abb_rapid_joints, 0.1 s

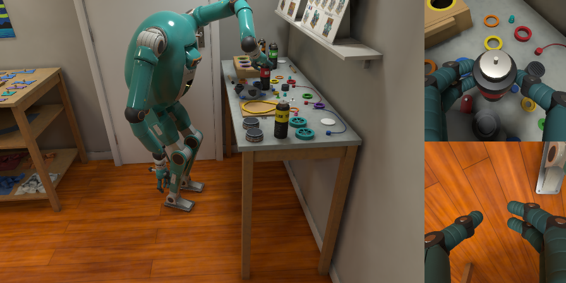R joints 10 36 -69 63 3 -27 -18, 42 -311 327, -1 -1 -100, -1 100 -1, 30, tips 0 -24 145, 12 23 147, -12 23 147. L joints 133 16 -115 75 -81 99 59, 527 64 944, 22 71 -67, 96 -29 0, 44, tips 0 30 145, 12 -31 146, -12 -31 146. Torso joints 428. Base. Camera 785 -1496 1435, -30 81 -51, 95 32 -4
T_ROB_R: MoveAbsJ [9.6,36.0,-68.8,62.9,3.4,-26.9,-17.8], vmax, fine, tool0;
T_ROB_R: g_MoveTo 29.5;
T_ROB_R: Set_thumb [0.0,-24.0,145.5];
T_ROB_R: Set_index [11.5,22.6,146.6];
T_ROB_R: Set_middle [-11.5,22.6,146.6];
T_ROB_L: MoveAbsJ [133.2,15.6,-114.8,74.6,-80.9,99.4,58.6], vmax, fine, tool0;
T_ROB_L: g_MoveTo 44.1;
T_ROB_L: Set_thumb [0.0,30.3,145.0];
T_ROB_L: Set_index [11.5,-31.1,146.3];
T_ROB_L: Set_middle [-11.5,-30.6,146.2];
Set_torso [427.6];
Set_base [0.0,0.0,0.0];

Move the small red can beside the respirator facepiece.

T_ROB_R: MoveAbsJ [9.6,36.0,-68.8,62.8,3.4,-26.9,-17.8], vmax, fine, tool0;
T_ROB_R: g_MoveTo 29.2;
T_ROB_R: Set_thumb [0.0,-23.7,145.7];
T_ROB_R: Set_index [11.5,22.6,147.1];
T_ROB_R: Set_middle [-11.5,22.6,147.1];
T_ROB_L: MoveAbsJ [132.9,15.5,-115.0,74.4,-81.0,99.3,58.8], vmax, fine, tool0;
T_ROB_L: g_MoveTo 20.4;
T_ROB_L: Set_thumb [0.0,22.3,143.0];
T_ROB_L: Set_index [11.5,-24.1,145.3];
T_ROB_L: Set_middle [-11.5,-23.6,145.2];
